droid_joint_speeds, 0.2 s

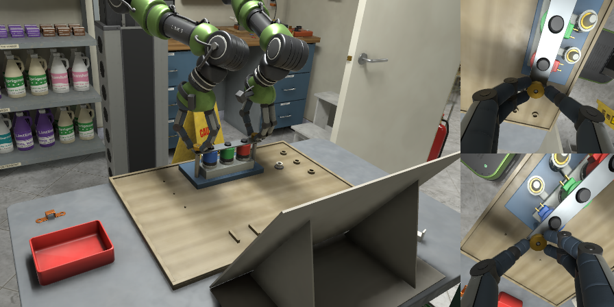R joints -17 38 45 -20 -114 -34, 612 -89 120, 3 4 -100, 66 75 5, 18, tips 0 -19 146, 12 17 147, -12 16 147. L joints -12 43 34 15 -114 25, 611 84 119, 0 1 -100, -98 -19 0, 18, tips 0 18 146, 12 -16 147, -12 -17 147. Torso joints 842. Base. Camera 1354 -480 523, -74 49 -45, 52 85 7

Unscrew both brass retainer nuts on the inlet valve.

[-0.06, -0.12, 0.22, -0.40, 0.20, -0.80, 0.99, 0.000, 0.061, -0.023, 0.000, -0.039, -0.013, 0.000, -0.013, -0.013, 0.11, -0.22, 0.41, 0.54, 0.09, 0.86, 0.98, 0.000, -0.058, -0.018, 0.000, 0.016, -0.012, 0.000, 0.042, -0.012, -0.001, 0.000, 0.000, 0.00]
